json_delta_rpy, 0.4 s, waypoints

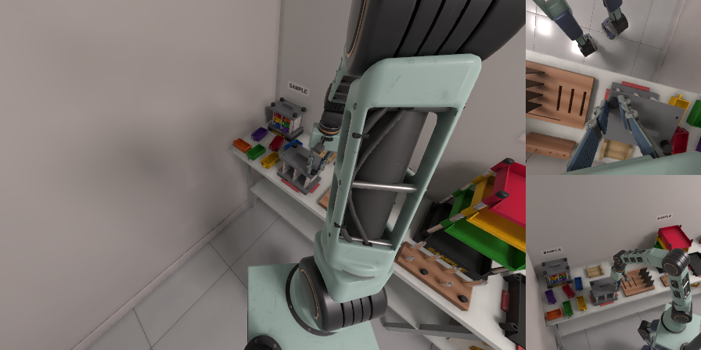R 427 -94 136, -1 0 -100, 30 95 0, 22. Base. Camera -5 131 647, 63 -3 -78, -6 -100 0

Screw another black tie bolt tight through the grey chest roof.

{"arm": {"position": {"x": 1.2, "y": -0.1, "z": -1.0}, "rotation": {"roll": -0.7, "pitch": -1.1, "yaw": -54.8}, "grip": 0.00}, "base": {"forward": 0.2, "left": 0.0, "turn_left": 0.0}}
